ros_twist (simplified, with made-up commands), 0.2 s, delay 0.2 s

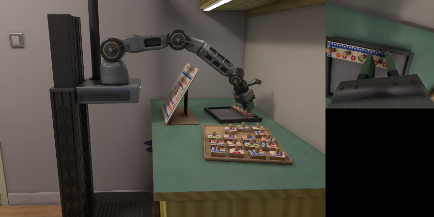R 744 2 58, 45 22 -87, 45 -89 0, 28. Base. Camera 247 -1405 406, 4 97 -24, 100 -4 0

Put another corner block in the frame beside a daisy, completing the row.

twist: {linear: {x: -0.061, y: -0.188, z: 0.033}, angular: {x: 0.00, y: 0.00, z: -0.32}}
gripper: {position: 0.028}
cmd_vel: {linear: {x: 0.000, y: 0.000}, angular: {z: 0.00}}
